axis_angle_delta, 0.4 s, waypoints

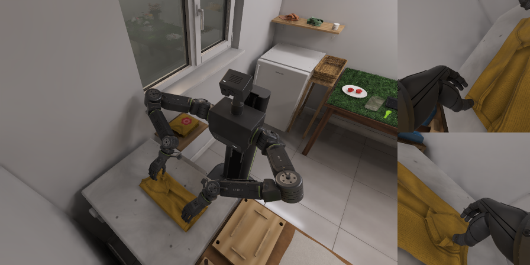R 513 -172 929, 14 0 -99, 99 -5 14, 38, tips 12 14 105, 18 65 105, 3 65 105, -11 65 102, -23 67 91. L 563 87 918, 22 -6 -97, -90 37 -23, 29, tips 13 -19 105, 18 -60 106, 3 -61 105, -10 -61 102, -23 -63 92. Base. Camera 791 364 1843, -52 -45 -72, -63 77 -3

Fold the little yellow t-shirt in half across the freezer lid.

right position: 0.0 0.0 0.0; gripper: 3.8; thumb: 0.0 0.0 0.0; index: 0.0 0.0 0.0; middle: 0.0 0.0 0.0; ring: 0.0 0.0 0.0; little: 0.0 0.0 0.0
left position: -3.7 1.0 -0.9; rotation: 0.07 0.10 -0.99 28.6; gripper: 3.0; thumb: 0.0 0.1 0.0; index: 0.0 -0.1 -0.1; middle: 0.0 0.1 0.0; ring: 0.0 0.0 0.0; little: 0.0 0.0 0.0
base: 0.0 0.0 0.0
